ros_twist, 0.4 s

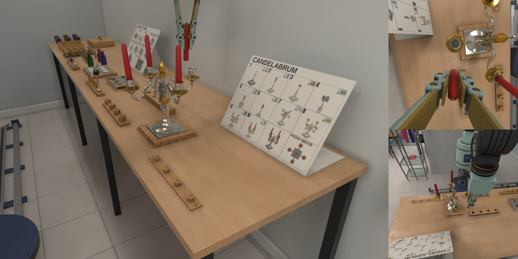R 942 -215 316, -4 3 -100, -97 25 4, 18. Base. Camera 420 -1202 507, 43 78 -45, 87 -49 -2

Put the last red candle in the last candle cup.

twist: {linear: {x: -0.034, y: -0.171, z: -0.002}, angular: {x: 0.00, y: 0.03, z: 0.00}}
gripper: {position: 0.000}
cmd_vel: {linear: {x: 0.000, y: 0.000}, angular: {z: 0.000}}
